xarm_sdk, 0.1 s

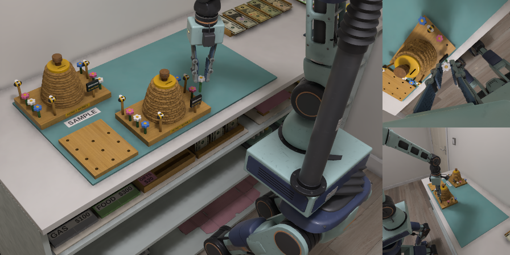R 385 59 175, 0 1 -100, -51 -86 -1, 22. Base. Camera -430 916 1021, 52 -53 -67, -68 -73 5
arm.set_servo_cartesian([384.8, 58.6, 174.5, -179.5, 0.6, -30.4])
arm.set_gripper_position(138)
base.move(0.0, 0.0, 0.0)

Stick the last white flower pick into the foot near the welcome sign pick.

arm.set_servo_cartesian([413.0, 29.6, 156.9, -179.7, 0.2, -30.4])
arm.set_gripper_position(77)
base.move(-0.1, 0.1, 0.0)
